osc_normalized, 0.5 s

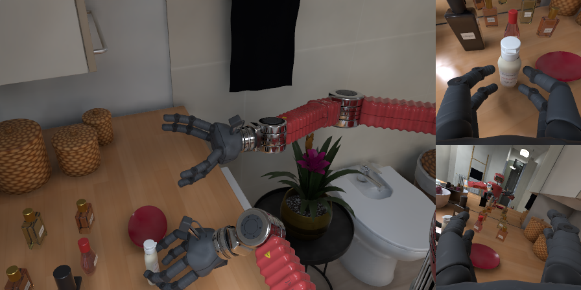R 709 264 1074, 69 72 7, 64 -65 40, 126, tips 18 -74 147, 18 74 147, -18 74 147, -18 -74 147. L 651 450 920, 79 27 -54, 32 -95 0, 46, tips 18 31 147, 18 -30 147, -18 -27 146, -18 27 146. Camera 311 892 1612, 35 -74 -58, -90 -43 0

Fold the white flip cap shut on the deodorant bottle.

[0.000, 0.000, 0.000, 0.000, 0.000, 0.000, -1.00, 0.000, 0.000, 0.000, 0.000, 0.000, 0.000, 0.000, 0.000, 0.000, 0.000, 0.000, 0.000, -0.080, -0.028, 0.120, -0.006, 0.015, -0.013, -0.01, 0.000, 0.064, 0.000, 0.000, -0.065, 0.000, 0.000, -0.077, 0.004, 0.000, 0.077, 0.004]
